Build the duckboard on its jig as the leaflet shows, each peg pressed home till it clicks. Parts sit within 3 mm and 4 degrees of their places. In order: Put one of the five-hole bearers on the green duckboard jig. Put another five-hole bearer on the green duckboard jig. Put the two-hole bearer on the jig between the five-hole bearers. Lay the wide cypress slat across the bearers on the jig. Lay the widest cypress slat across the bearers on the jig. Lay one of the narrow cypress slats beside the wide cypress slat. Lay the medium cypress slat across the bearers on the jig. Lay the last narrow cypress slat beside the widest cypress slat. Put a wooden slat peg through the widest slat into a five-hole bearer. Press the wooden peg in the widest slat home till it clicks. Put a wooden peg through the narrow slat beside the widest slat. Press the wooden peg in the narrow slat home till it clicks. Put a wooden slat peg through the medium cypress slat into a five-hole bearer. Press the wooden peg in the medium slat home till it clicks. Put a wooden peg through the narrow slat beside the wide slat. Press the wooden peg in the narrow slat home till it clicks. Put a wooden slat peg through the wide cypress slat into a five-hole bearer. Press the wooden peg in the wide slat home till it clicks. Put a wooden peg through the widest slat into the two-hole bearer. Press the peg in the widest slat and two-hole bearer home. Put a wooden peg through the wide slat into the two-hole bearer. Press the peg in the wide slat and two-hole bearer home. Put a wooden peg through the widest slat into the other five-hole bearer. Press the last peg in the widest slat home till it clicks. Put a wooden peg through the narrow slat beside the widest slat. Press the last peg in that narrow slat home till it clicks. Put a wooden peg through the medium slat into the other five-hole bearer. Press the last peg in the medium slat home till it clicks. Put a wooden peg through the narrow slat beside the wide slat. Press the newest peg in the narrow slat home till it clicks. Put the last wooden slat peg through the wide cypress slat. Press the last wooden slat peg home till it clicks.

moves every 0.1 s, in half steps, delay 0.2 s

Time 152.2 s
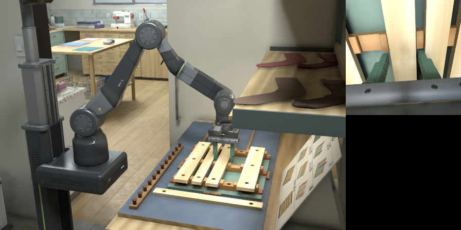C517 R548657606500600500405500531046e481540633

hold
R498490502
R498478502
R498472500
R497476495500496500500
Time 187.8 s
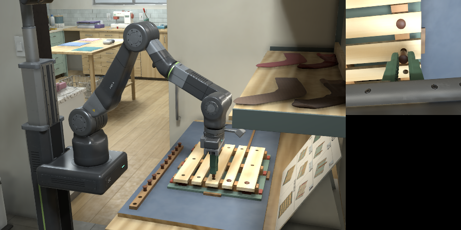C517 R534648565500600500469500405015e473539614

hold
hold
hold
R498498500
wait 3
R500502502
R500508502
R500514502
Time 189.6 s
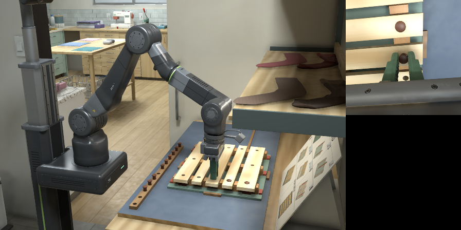C517 R534653564500600500469500405015e476541612

R498504502500500500510
R498504502500500500509
hold
hold
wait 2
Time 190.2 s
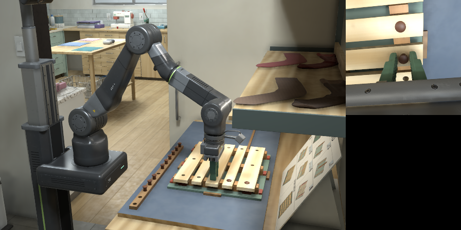C517 R534654564500600500469500405024e476541612

R498488502
R496474501
R496472501
R498484502
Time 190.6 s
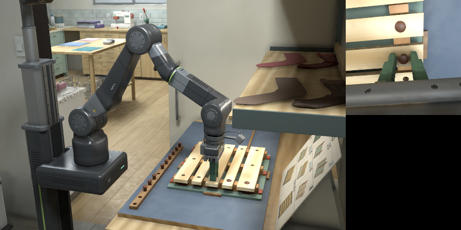C517 R534653565500600500469500405024e475540613

R500494500
hold
hold
R498498502500500500476
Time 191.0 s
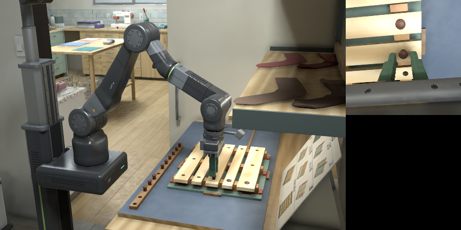C517 R534650564500600500469500405024e474539613

hold
hold
hold
hold
hold
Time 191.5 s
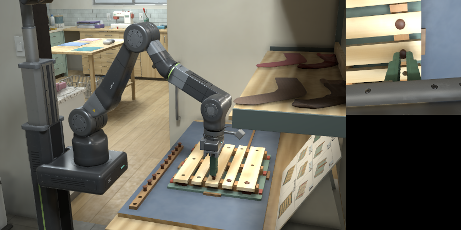C517 R534650564500600500469500405000e474539613

R500500502
R500508502
R498518502
R498524502
R498530502
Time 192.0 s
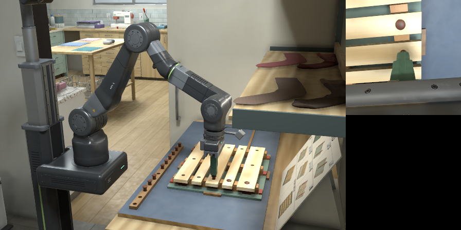C517 R534651564500600500469500405000e475540613

R498536502
R498534502
R498532502
hold
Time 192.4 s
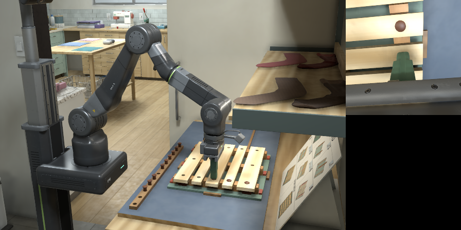C517 R534653565501600499469500405000e476541612

hold
R498518502
R498504502
R496492501
R492482501500500500527
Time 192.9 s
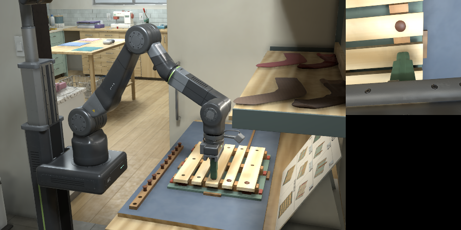C517 R534653565500600500469500405000e476541612

R472482497
R446492495
R418498493
R398498492
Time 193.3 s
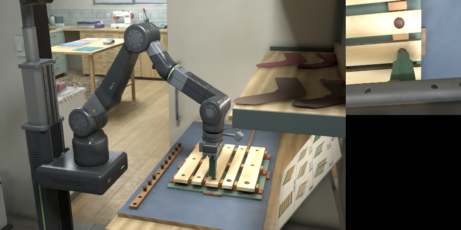C517 R530651564500600500469500405000e471538613

R390498490
R390498490
R392500491
R392500491
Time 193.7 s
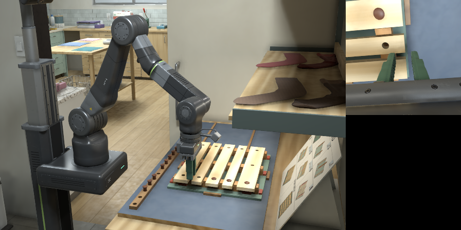C517 R508651562501600500469500405027e459530613

R392506491
R396512489
R418514493
R446512497
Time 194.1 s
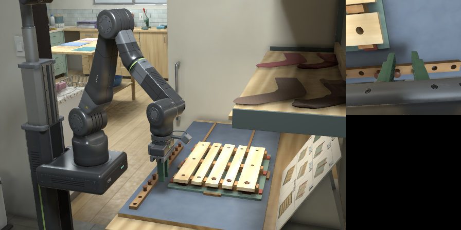C517 R485652560501600500469500405027e448526613

R474508500
R492502501
hold
hold
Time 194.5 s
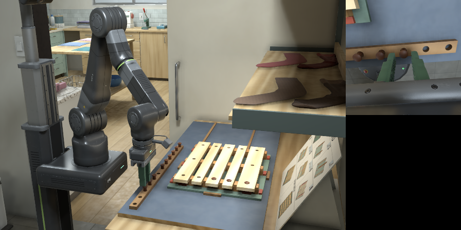C517 R475654559500600500469500405027e446526612

hold
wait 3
R500512502
R500524502
R500524502
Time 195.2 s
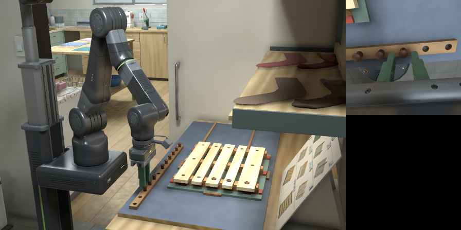C517 R475655559500600500469500405027e446526611

R500514500
R500506502
hold
hold
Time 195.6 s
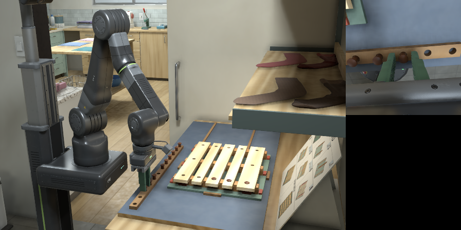C517 R476659559500600500469500405027e448527609

R500498500500500500473
hold
R498500502
hold
hold
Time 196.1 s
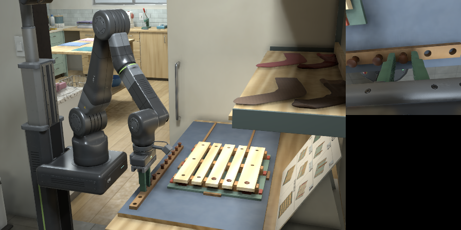C517 R476659559500600500469500405023e448528609

hold
R500496502
R500482502
R504466503
R519452505
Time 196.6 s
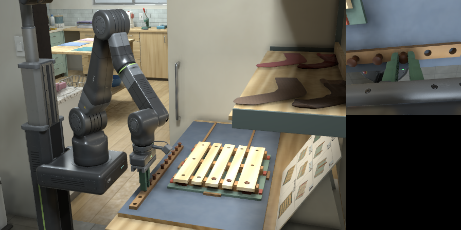C517 R476658559500600500469500405015e448527610

R541446511
R572460518
R597480524
R609496526
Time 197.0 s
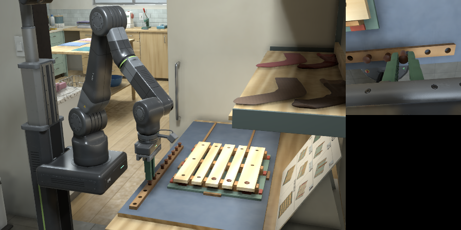C517 R484648561500600500469500405015e447525615

R609500526
R608500524
R604500523
R582500519
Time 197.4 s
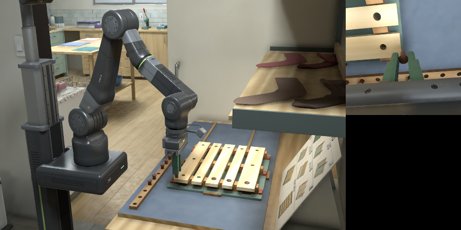C517 R508648566499600500469500405015e458529616

R554502515
R525500508
hold
hold
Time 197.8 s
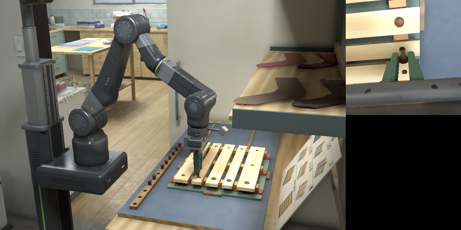C517 R522648569500600500469500405015e466533617

hold
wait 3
R496498501
hold
hold
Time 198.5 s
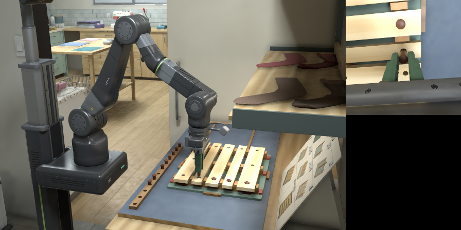C517 R521648569500600500469500405015e465533617

hold
R500504500
R500508500
R500514500
R498516502
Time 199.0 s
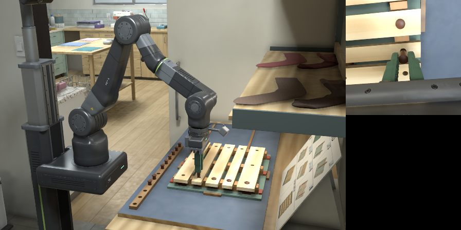C517 R522649568500600500469500405015e466533616

R498516502
R500514502
R500512502
R500512502
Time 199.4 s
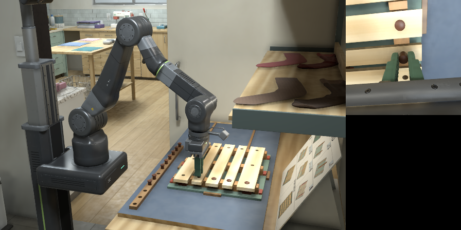C517 R521652568500600500469500405015e468534615

R500508502
hold
hold
R500504502500500500510
R500504502500500500509
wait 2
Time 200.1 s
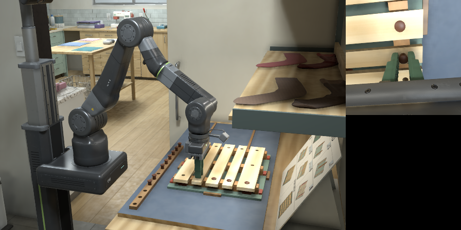C517 R522653568500600500469500405015e468535615

hold
hold
R498488502
R496474501
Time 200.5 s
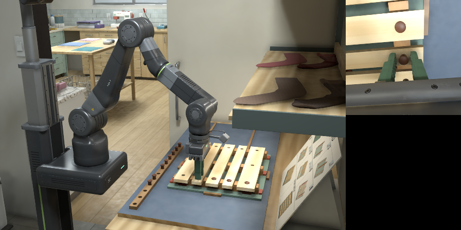C517 R522654569500600500469500405024e469535615

R496472499
R498484500
R500494502
hold
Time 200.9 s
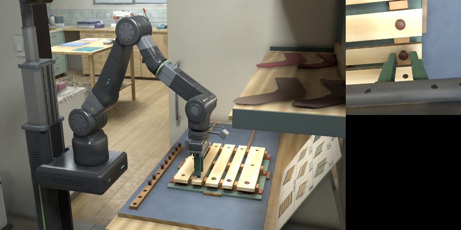C517 R521650568500600500469500405024e467534616

hold
R498498500500500500476
hold
hold
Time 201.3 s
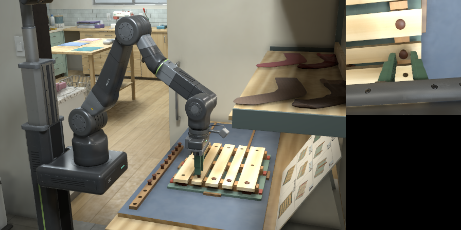C517 R521650568500600500469500405024e466534616

hold
R498500502
R498510502
R498518502
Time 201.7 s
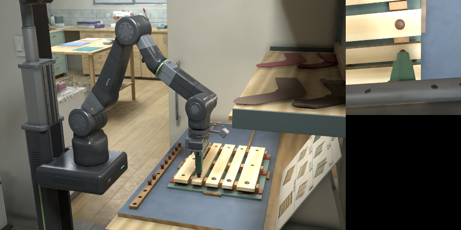C517 R521650568500600500469500405000e466534616

R498522502
R498528502
R498534502
R498534502
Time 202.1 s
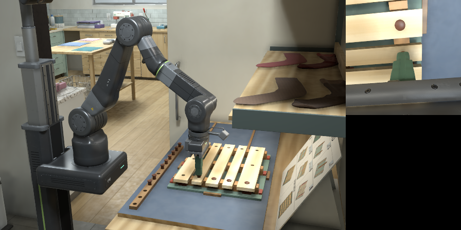C517 R521653568500600500469500405000e468535615

R498532502
hold
hold
R498520502
R498508502
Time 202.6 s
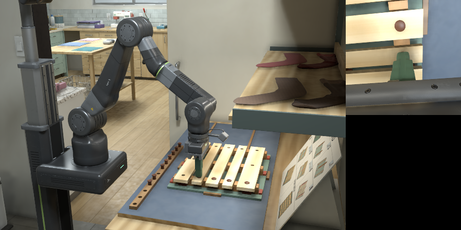C517 R521653568501600499469500405000e468535615

R496494501
R492484501500500500527
R473482502
R451490502
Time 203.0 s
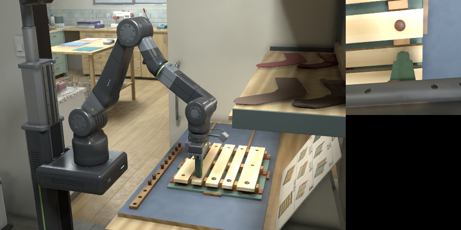C517 R521652568500600500469500405000e467534616

R425496502
R408498503
R398498504
R398502504
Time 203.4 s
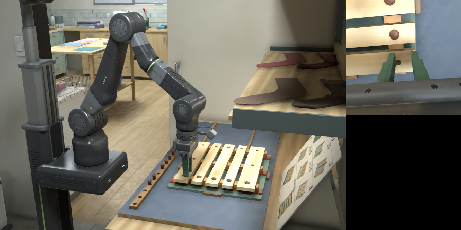C517 R506651569500600500469500405027e458529617

R400508502
R406512503
R429514503
R453512502
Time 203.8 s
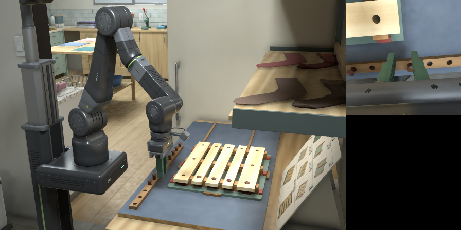C517 R485653569501600500469500405027e448524618

R477506502
hold
hold
R500500500
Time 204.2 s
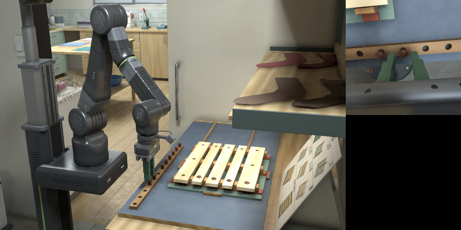C517 R479654570500600500469500405027e445524618

hold
hold
R500512502
R500524502
R500522500
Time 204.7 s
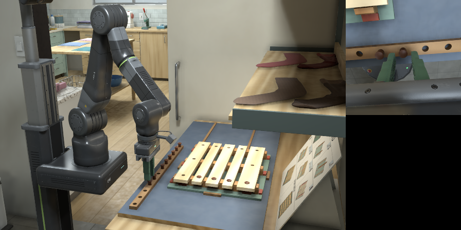C517 R479655569500600500469500405027e446524617

R500514500
R498506502
R498502502
hold
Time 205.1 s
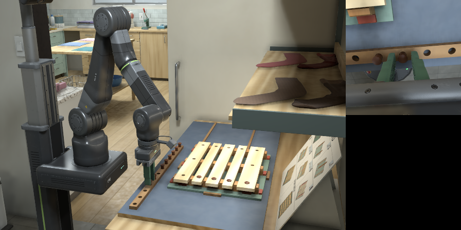C517 R479659569500600500469500405027e449526615

R500500502500500500473
hold
hold
hold
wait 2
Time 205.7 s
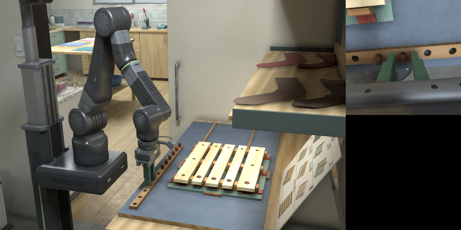C517 R479659569500600500469500405016e449526615

R498496502
R498486502
R502472502
R514454502
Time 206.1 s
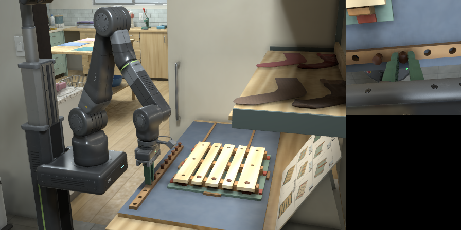C517 R479658569500600500469500405015e448525616

R532446505
R559458510
R583478512
R597492512
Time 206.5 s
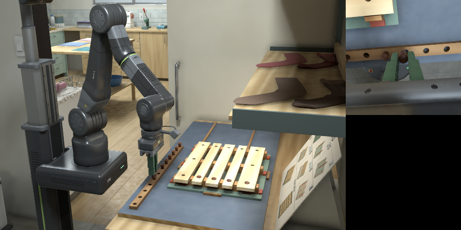C517 R486648570500600500469500405015e446523621

R595498511
R573502510
R545502507
R521500506
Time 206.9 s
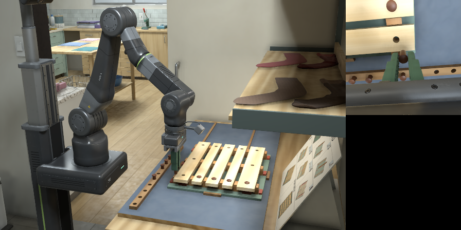C517 R505648572499600500469500405015e456527620

hold
hold
hold
R498502500
R498508500
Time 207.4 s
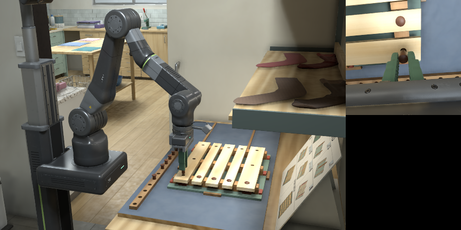C517 R508648573500600500469500405015e457528620

R498514500
R498516502
R500516502
R500514502
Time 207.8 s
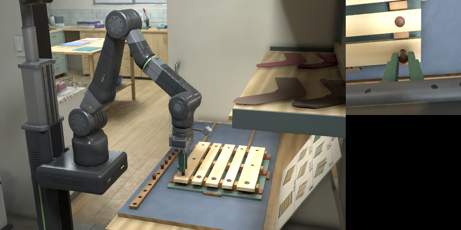C517 R508650573500600500469500405015e459529619

R498512502
R498512502
hold
R498504502
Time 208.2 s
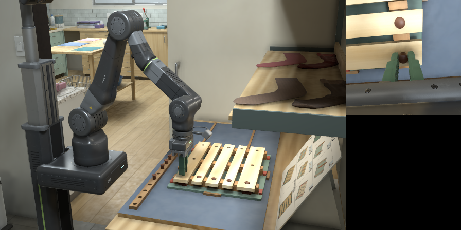C517 R508653573500600500469500405015e460530618

hold
hold
R498504502500500500510
R498504502500500500509
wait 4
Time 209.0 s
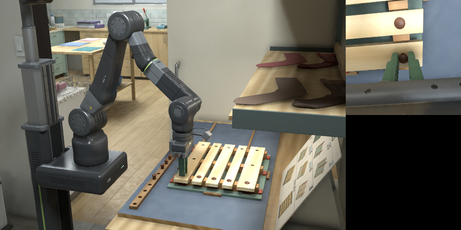C517 R508654573500600500469500405024e460530618

R500488502
R500474502
R498472502
R498484502
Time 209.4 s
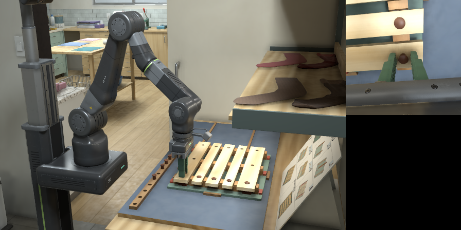C517 R508653573500600500469500405024e459529619

R500494500
hold
hold
R498498502500500500476
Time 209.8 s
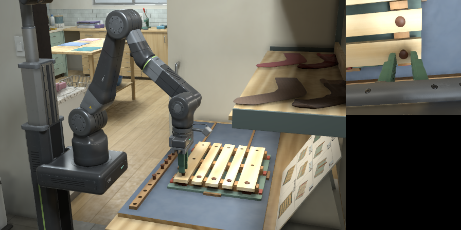C517 R508650573500600500469500405024e458528619

hold
hold
hold
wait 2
R498500502
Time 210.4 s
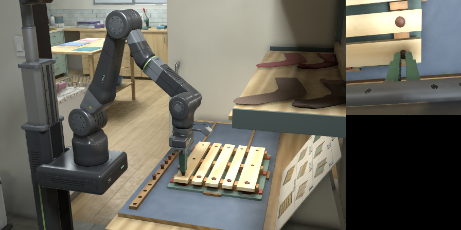C517 R508650573500600500469500405000e458528619

R498508502
R498518502
R498524502
R498528502
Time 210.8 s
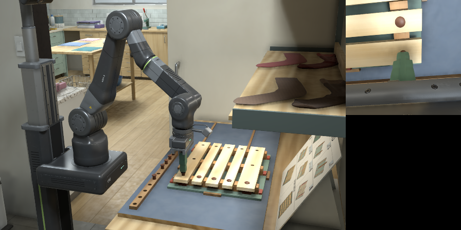C517 R508651573500600500469500405000e459529619

R498534500
R498532500
R498532500
hold
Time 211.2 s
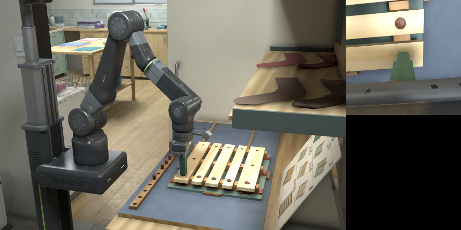C517 R508653573501600499469500405000e461530618

hold
R498520500
R498508500
R496494499
R494484501500500500527
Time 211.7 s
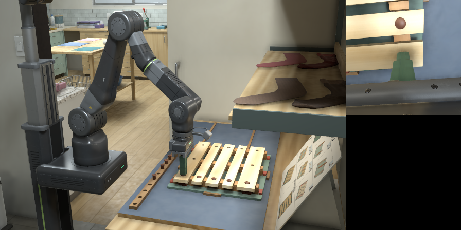C517 R508653573500600500469500405000e460530618

R479482507499500494500
R462492512496500489500
R441496517495500483500
R423500522493500479500
